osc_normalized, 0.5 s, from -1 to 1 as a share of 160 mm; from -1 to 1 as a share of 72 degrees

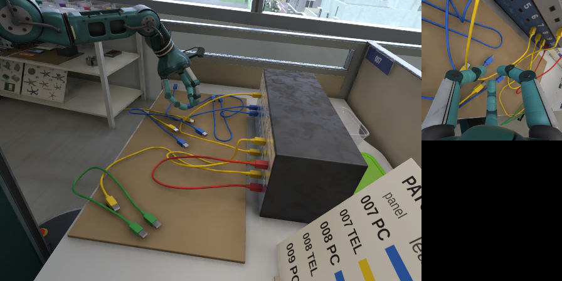R 412 -109 96, 15 -57 -81, -73 -62 30, 24, tips 0 -20 153, 17 10 153, -18 10 152. Base. Camera 35 -687 442, 52 64 -57, 81 -59 7

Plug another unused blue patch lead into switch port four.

[0.000, 0.000, -0.062, 0.000, 0.000, 0.000, 0.67, 0.000, 0.000, 0.000, 0.000, 0.000, 0.000, 0.000, 0.000, 0.000, 0.000, 0.000, 0.000]
